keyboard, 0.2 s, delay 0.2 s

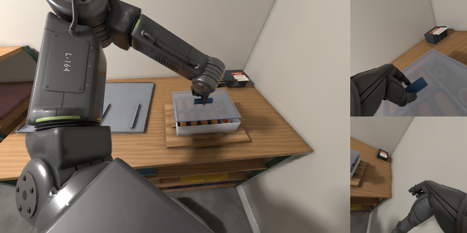R 453 79 41, 0 100 0, 54 0 84, 81, tips 13 -10 103, 18 89 104, 3 90 105, -11 90 102, -24 88 86. L 120 328 384, 17 99 2, 8 1 -100, 5, tips 13 -26 104, 14 -50 105, 6 -38 52, -8 -36 47, -19 -35 42. Base. Head 33 48. Camera 468, 0 75 66, 100 0 0

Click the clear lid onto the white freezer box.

R> a1 L> x5
